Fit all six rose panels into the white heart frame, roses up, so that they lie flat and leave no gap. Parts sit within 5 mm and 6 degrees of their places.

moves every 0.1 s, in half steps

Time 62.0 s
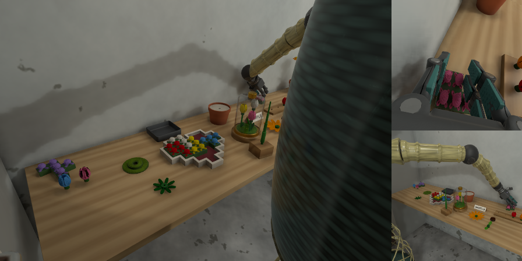C529 R607622597555566551568500427036e611510479

R483460482500494500500
R465452462500488500500
R445450444500482500500
R430454434502478499500
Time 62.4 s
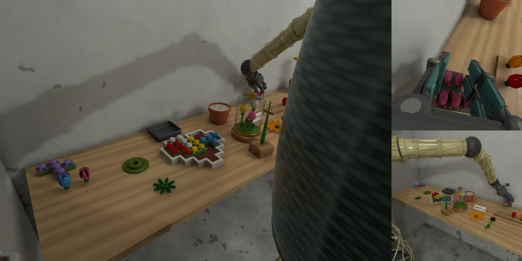C529 R600614590550566555574500433036e618497479

R423462430502476499500
R420468427499476498500
R420472427499476498500
R420474427500476500500
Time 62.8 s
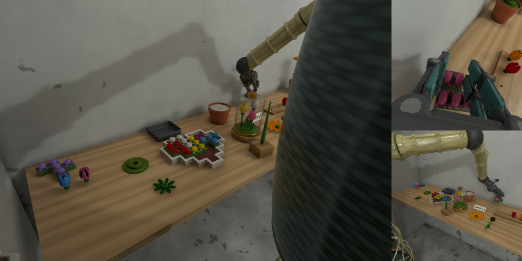C529 R583607575540565564585500447036e624487477

R420476427500476500500
R420478428498474501500
R421480430498474501500
R420478428500476500500
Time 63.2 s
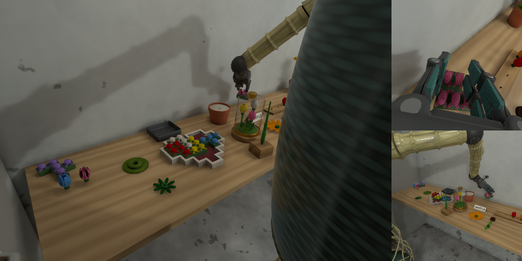C529 R566602559527566570593500464036e626481475

R418478427500476500500
R417480425500474500500
R419484425500474500500
R421490424500474500500
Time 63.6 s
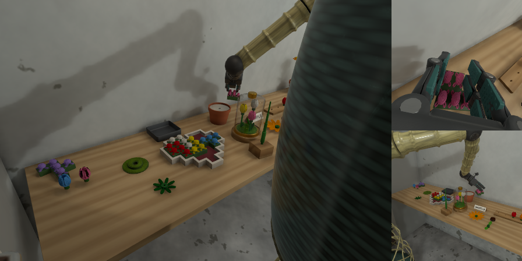C529 R548598543513566574598500482036e624476475

R421496424500474500500
R421498422501474502500
R423496417501472502500
R431496415500472500500
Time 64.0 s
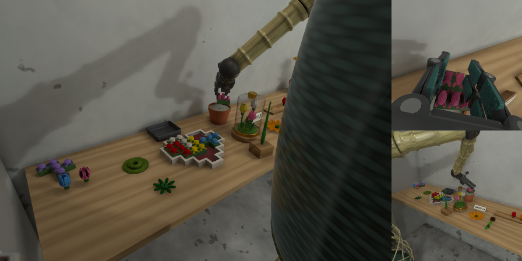C529 R531597526498565576600501502036e618475475

R438498411500470500500
R443500406500468500500
R450504402500468500500
R456512400500468500500
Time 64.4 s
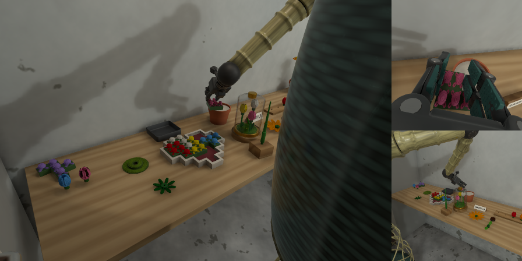C529 R519597506481565573597500525036e614474476

R460522401499468502500
R465530404499468502500
R470536405500470500500e471522508
R475538407500472500500e465522508
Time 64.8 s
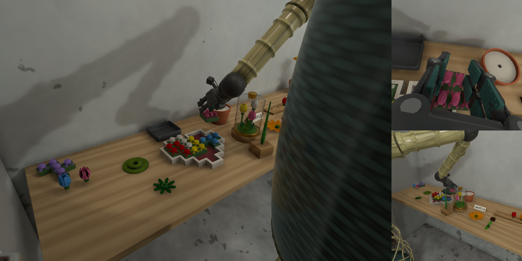C529 R511603484464565567589501546036e609478477

R478534421500474500500
R483528438500480500500
R488520458498486501500
R493512475498492501500
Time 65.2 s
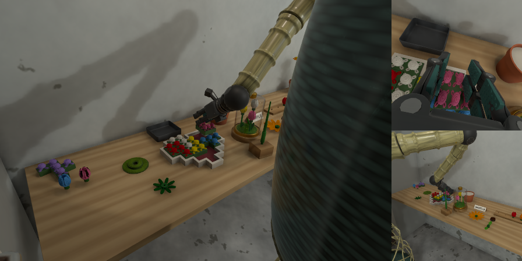C529 R508609470454565561580501559036e603483478

R497506488
R499502496500498500500
hold
hold
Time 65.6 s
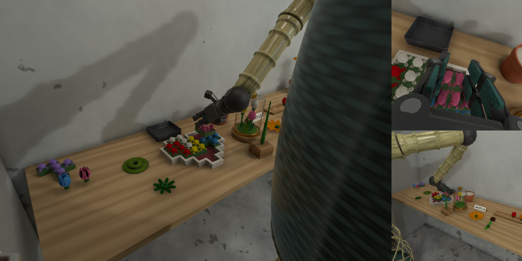C529 R507610469453565560579501561036e603484478

hold
hold
R500500500
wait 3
R493498506502504499500
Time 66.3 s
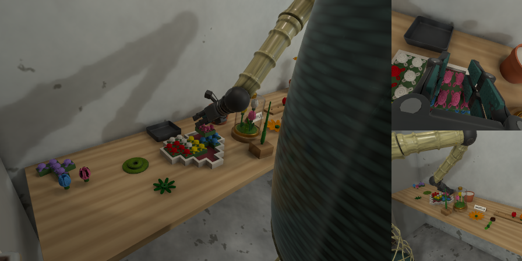C529 R507610469453565559579501561036e603484478

R487498514502510499500
R482502519501514498500
R481502520503514497500
R482504517503512497500
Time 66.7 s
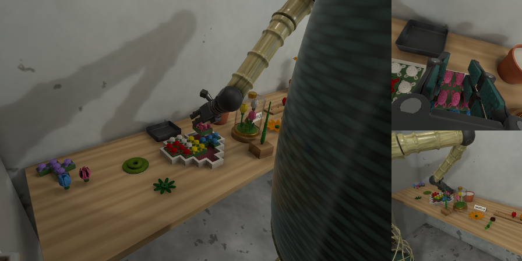C529 R504610473459565564584499554036e596484478

R487506514503510497500
R493512506502506499500
R498516501
R500518500
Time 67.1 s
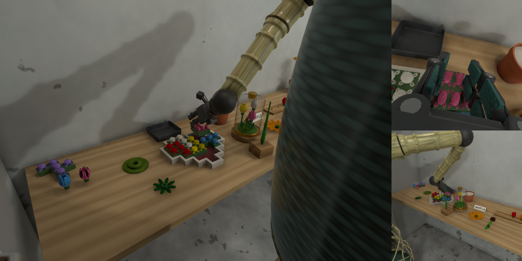C529 R502613475463564567587498549036e592487479

R500518500
hold
R499502498
hold
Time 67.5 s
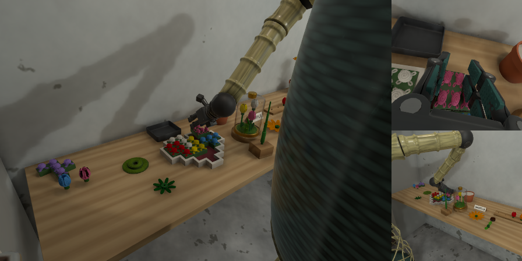C529 R502616475463564567587498550036e591488479

R499500498
hold
R500504500
R499506498500498500500
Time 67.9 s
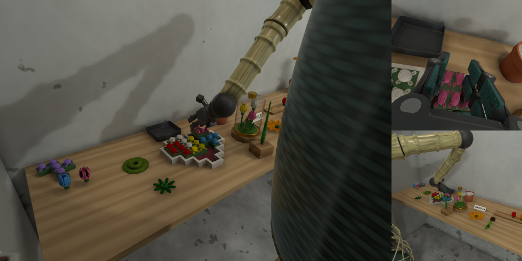C529 R502616475463564567587498550036e591489479

R499506498
R500508500
R499506498
R499504498
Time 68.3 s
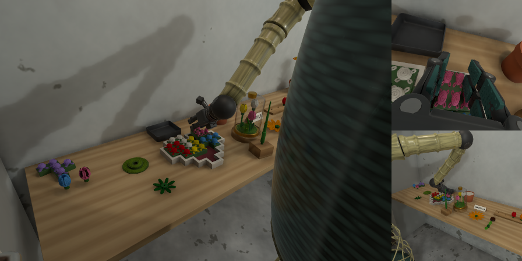C529 R502618475463564567586498550036e591490479

R499504498
R500508500e492500500
R500508500
R499506498
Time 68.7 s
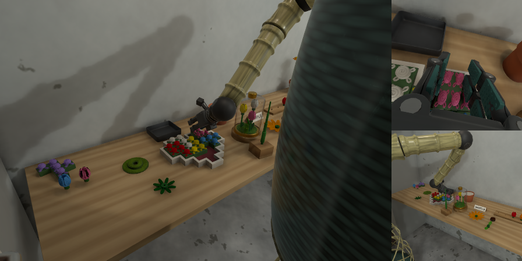C529 R502620475463564567586498550036e589490479

R499504498
hold
hold
hold
R500504500
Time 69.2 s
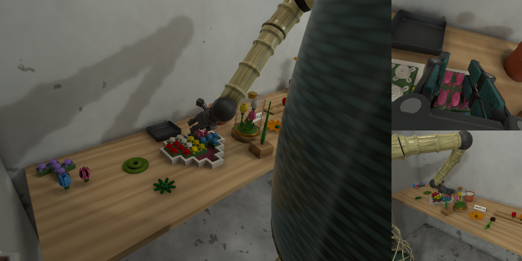C529 R502620475463564567586498550036e589491479

R501508502500498500500
R501506502
R501504502500500500535
R500502500
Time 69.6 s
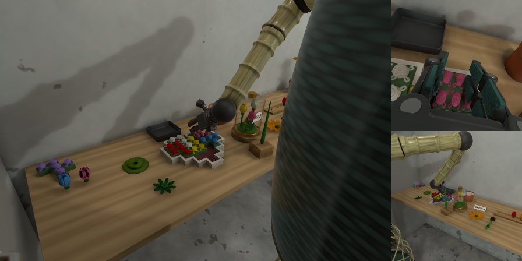C529 R503621475462564567586498551050e589492479

hold
hold
hold
hold
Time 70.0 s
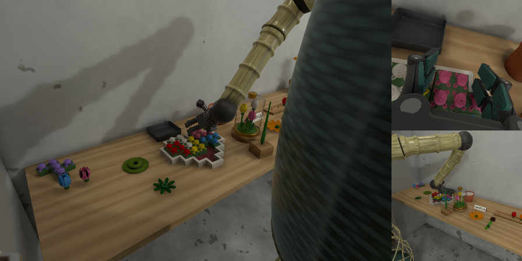C529 R503621475462564567586498551071e589492479

R500488500
R497476497500498500500
R480462489500492500500
R459454478500482500503
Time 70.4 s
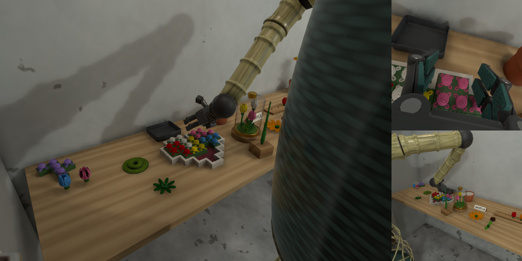C529 R500615474459564565584498555071e590489479

R432462465502470501500
R413474455502462501511e459478493
R406484451501458502500e450482491
R405490449501458502508e452484492
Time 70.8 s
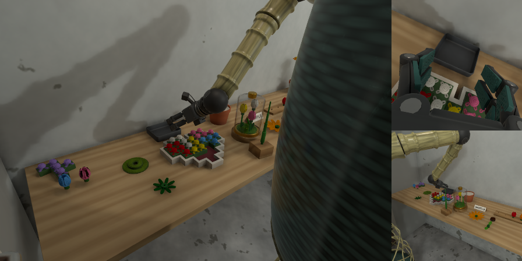C529 R481610464442563552565498576085e582483477

R405494449501458502500e450492491
R403496450501456502507e450492491
R403496450499456502500
R405498449499456502507
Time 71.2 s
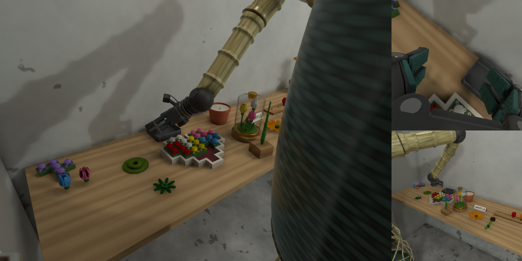C529 R460609453428562531538499592100e571482475

R405500449501456502500
R405500449501456502506
R403500448498454501500
R405502449498454501500e458526491
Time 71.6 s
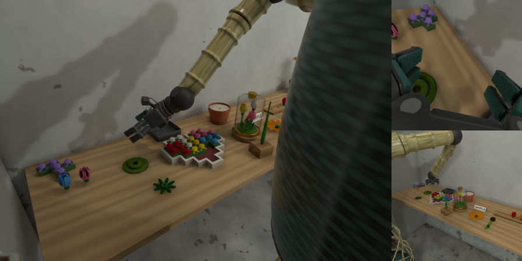C529 R440610442422562505506499600111e561485473

R407504449499456502500e461540492
R408504451499456502500
R408504451499456502500
R406502451499454502500
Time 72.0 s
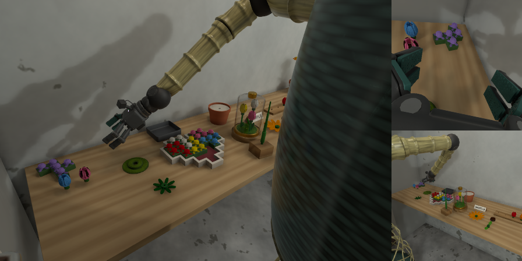C529 R419611431424561479473500596111e552495471

R408504451501454502500
R408506453500456500500
R410506452498456501500
R415506455499458502500e442594462
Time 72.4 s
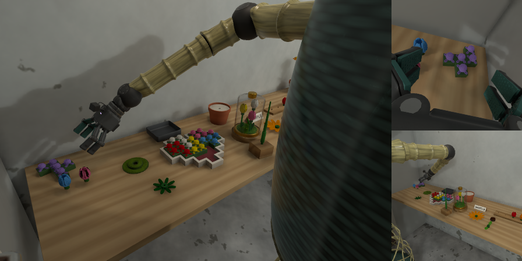C529 R400612420435561454443500582111e541513466

R427506462501464502500e441576458
R442506470500472500500e445552459
R461502479500482500500e461532469
R477502485501490502500e474518480
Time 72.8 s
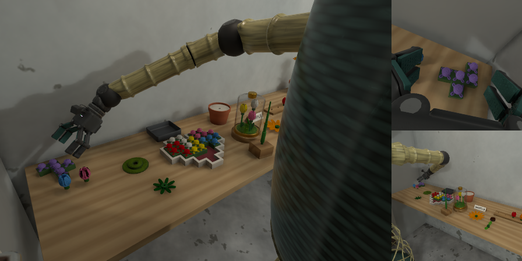C529 R389613415445561442428500569111e529526457

R490500494501496502500
hold
R500500500500500500500
hold
R498500499
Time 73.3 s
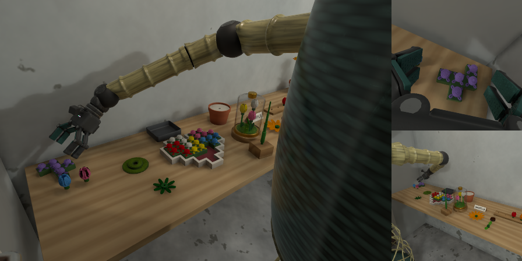C529 R388613414446560442427500568111e528527456

R489506497
R479514493
R470522489500498500500
R464526491
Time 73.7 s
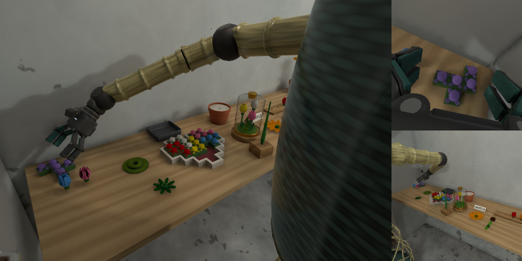C529 R384616413446560441426500568111e524530452

R469530492
R478534494
R489530497
R498528499
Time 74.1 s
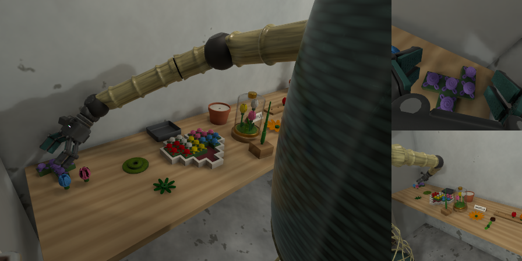C529 R379623412446560441426500567111e518536446

R499520498
R500512500
R500506500
R502502499500500500466
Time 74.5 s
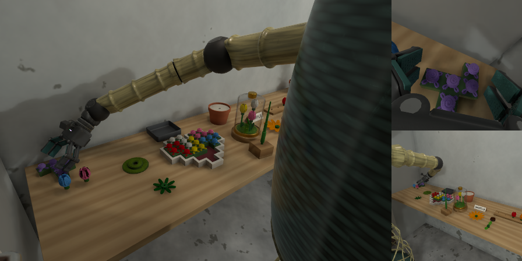C529 R379626412446560441426500568111e518538445

R502498501
R505494505
hold
hold
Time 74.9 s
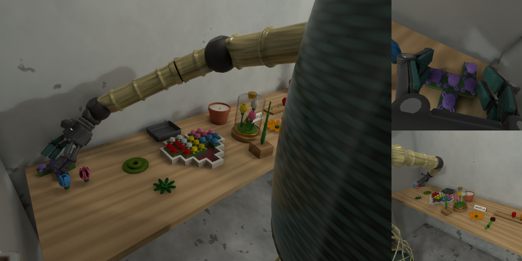C529 R380625412446560441426500568082e519537446

R500502500
hold
hold
hold
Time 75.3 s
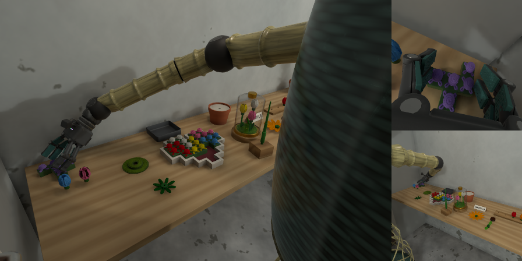C529 R380625412446560441426500568078e519537446

R500496500
R500486500
R504466499500502500500e509478516
R513448501500504500500e522462529
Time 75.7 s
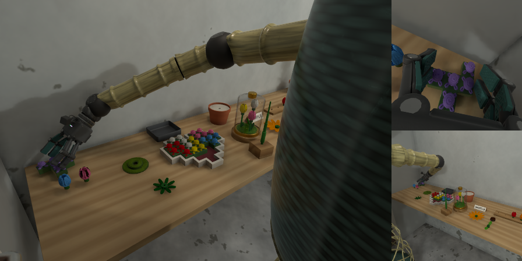C529 R380620412445560442427500568078e520534448

R538436508500512500500e547436551
R561434512500522500500e568416566
R585442516498530501500
R598454517498534501500
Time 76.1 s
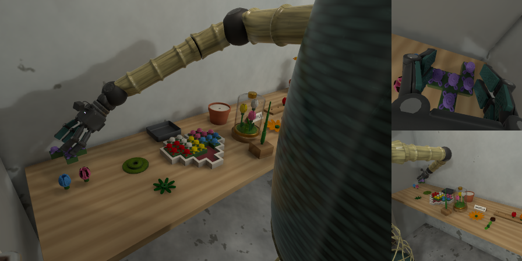C529 R395607415435560453441500581078e533517461

R603464520498536501500
R604472517500536500500
R607480519499536498500
R607484520499538498500
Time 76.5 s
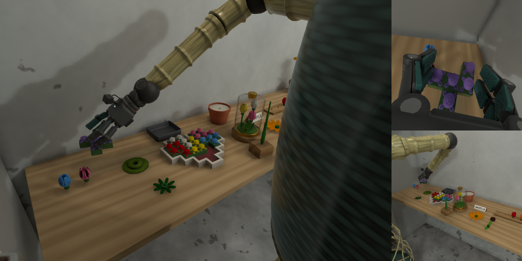C529 R418601420424560473466500594078e547493468

R608490522499540498500e536410503
R608494522500538500500e534426501
R608496522500538500500
R608498522499540498500
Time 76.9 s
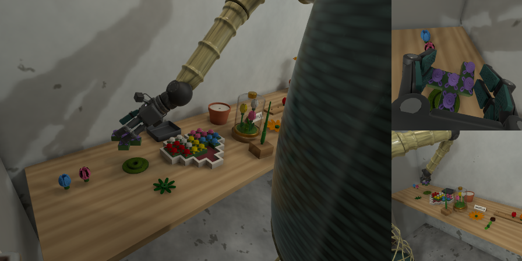C529 R442599425419559496496500600078e556477470

R605502521499542498500
R606506523502542499500e538490510
R606508523502540499500e541502512
R605508521500540500500e544512515
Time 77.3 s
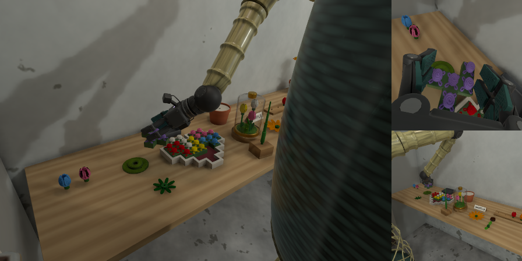C529 R465600429422559521526500597078e566475472

R607512520500542500500
R607516520502542499500
R606520523501542498500
R603522522500542500500e542544516
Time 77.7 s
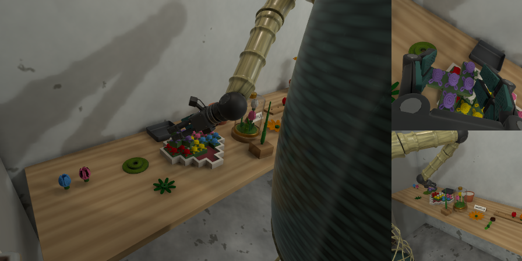C529 R489603434432559544554500584078e577481476

R603526522500542500500e539552512
R598528519502540499500e534556511
R583526517502534499500e529550509
R566526513502528499500
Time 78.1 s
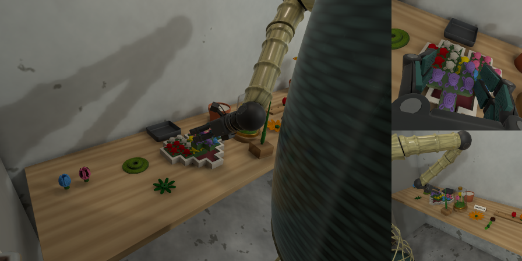C529 R509608438446559560575500566078e586491479

R542520509499520498500
R524514506499512498500
R511508503502506499500
hold
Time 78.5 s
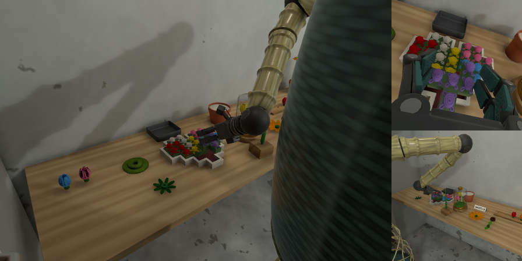C529 R514610439451559564580500560078e589496479

R498500499
hold
hold
hold
R498504499
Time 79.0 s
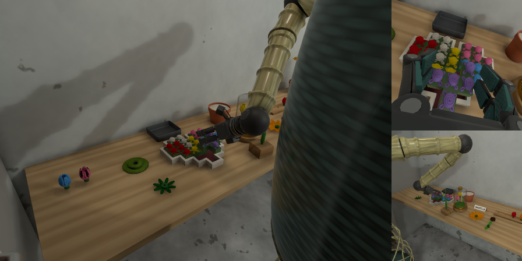C529 R514610439451559565580500560078e588496479

R498510499
R498516499
R498520499
R498522499
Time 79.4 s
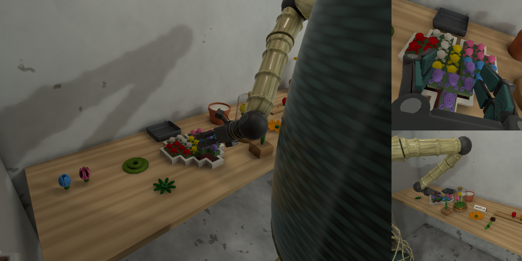C529 R514614439452559565580499560078e586499479

R499520498
R499518498
R500516500
R500514500
